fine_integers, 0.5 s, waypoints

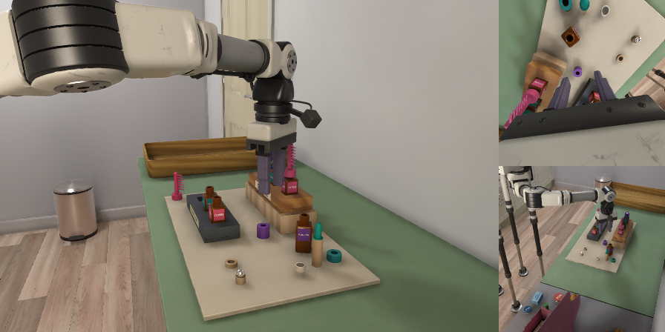R 775 119 134, -1 0 -100, -56 -83 0, 46. Base. Camera 705 -551 355, 4 96 -27, 100 -4 0
77514,11888,13368,-30045,9170,90,4551,0,0,0

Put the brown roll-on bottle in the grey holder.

83392,8841,10368,-31262,3040,-76,4551,-20,-24,-3
